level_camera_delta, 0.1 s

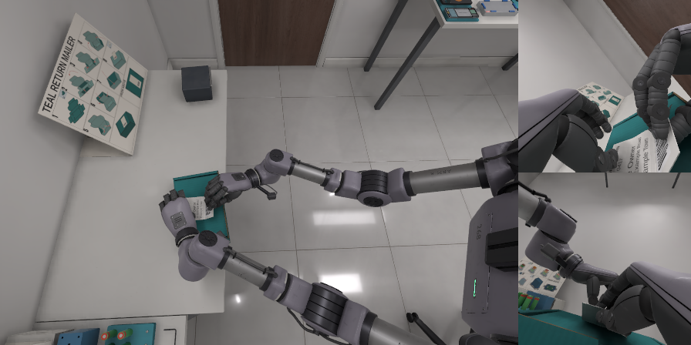R -119 775 227, -69 44 -57, -53 -85 -2, 0, tips 15 46 123, 21 56 125, 5 56 124, -11 54 119, -31 59 109. L -211 774 238, -26 82 51, 37 57 -73, 25, tips 16 -29 123, 22 -69 125, 5 -69 125, -13 -70 121, -33 -70 109. Base. Camera 1667, 3 91 40, 100 -3 0

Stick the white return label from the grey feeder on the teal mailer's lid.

R501497499500500500500t499500500i500501500m500500500r500501500l500501500 L502507498499500500516t497517502i500500500m500500500r500500500l500500500 B500500500
